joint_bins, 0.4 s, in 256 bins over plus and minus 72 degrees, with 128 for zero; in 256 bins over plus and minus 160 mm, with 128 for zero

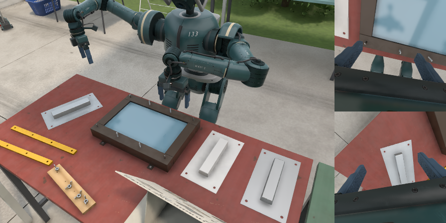R joints 12 109 -1 109 -61 88 -136, 352 -418 220, 7 16 -99, 45 88 17, 110. L joints 98 35 -83 110 100 -98 76, 402 108 168, 0 0 -100, 0 -100 0, 110. Torso joints 316. Base. Camera 1119 521 842, -63 -40 -66, -49 87 -5

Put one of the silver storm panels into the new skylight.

158 110 102 121 123 139 134 255 128 128 128 128 128 128 128 255 129 128 128 128
